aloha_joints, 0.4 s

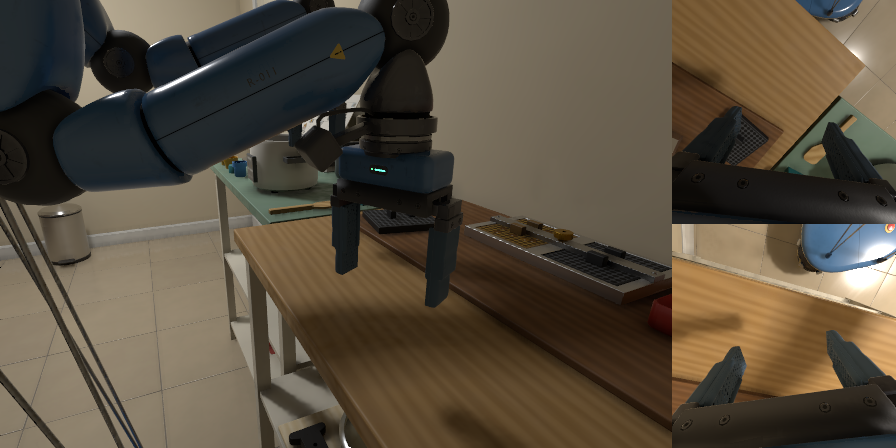R joints 47 -10 125 0 -114 -47, 269 -417 975, 0 0 -100, 0 100 0, 94. L joints -34 34 80 0 -113 34, 524 -88 1051, 0 0 -100, 0 100 0, 94. Torso joints 800. Base. Camera -42 -605 1150, 73 60 -32, 64 -77 1
[-0.598, 0.587, 1.393, 0.001, -1.979, 0.598, 1.00, 0.815, -0.180, 2.179, -0.001, -1.998, -0.815, 1.00, 0.800, 0.000, 0.000, 0.000]

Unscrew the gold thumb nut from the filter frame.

[-0.593, 0.581, 1.404, 0.002, -1.984, 0.594, 1.00, 0.809, -0.185, 2.188, -0.002, -2.001, -0.810, 1.00, 0.800, 0.019, -0.078, 0.046]
